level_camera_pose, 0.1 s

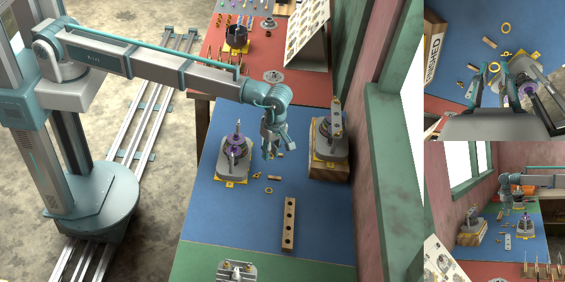R 187 1024 944, 0 100 -1, -89 0 -46, 24. Camera 1134, 0 72 70, 100 0 0
R547756486500600499411500454024

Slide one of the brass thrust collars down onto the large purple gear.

R534749496500600500412500452010
